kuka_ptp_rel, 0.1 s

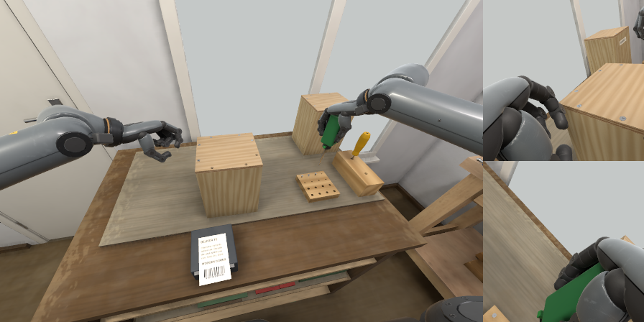R joints 30 96 -22 114 90 -57 16, 574 -363 241, 1 1 -100, 96 29 1, 35, tips 7 20 122, 26 69 124, 6 74 124, -15 76 121. L joints 49 88 -41 127 101 -35 22, 540 125 253, -2 -46 -89, -82 52 -25, 8, tips 17 -30 107, 25 -64 109, 6 -44 75, -13 -40 66. Torso joints 634. Base. Head -8 43. Camera 133 -12 575, 73 -10 -68, -14 -99 0

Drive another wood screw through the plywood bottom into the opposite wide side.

R: PTP_REL {A1 -1.05, A2 -0.11, A3 -0.51, A4 0.36, A5 -1.00, A6 1.31, A7 0.32}
R: GRIP(19.5)
L: GRIP(7.8)
